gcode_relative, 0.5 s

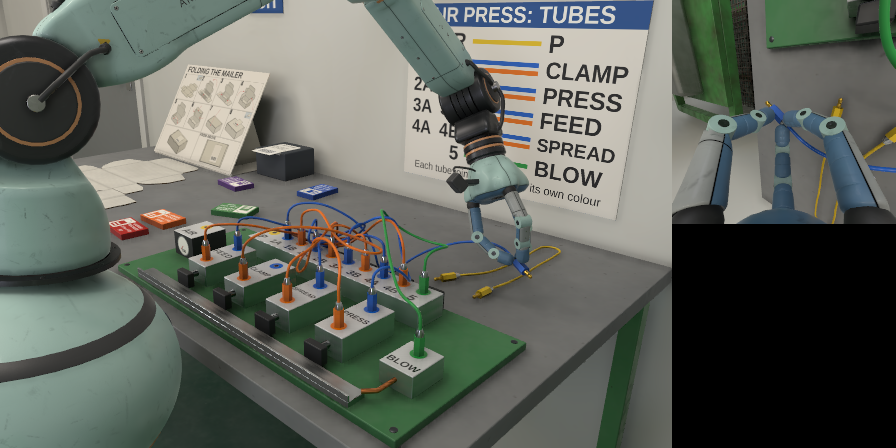R 461 -369 72, -28 -45 -85, 62 58 -52, 11, tips 0 -21 146, 10 2 144, -10 3 144. Base. Camera -349 -575 406, 79 51 -34, 54 -84 0

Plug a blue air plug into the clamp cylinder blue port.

G91 G1 X0.0 Y0.4 Z25.7 A7.2 B-14.5 C-13.6 S0.0
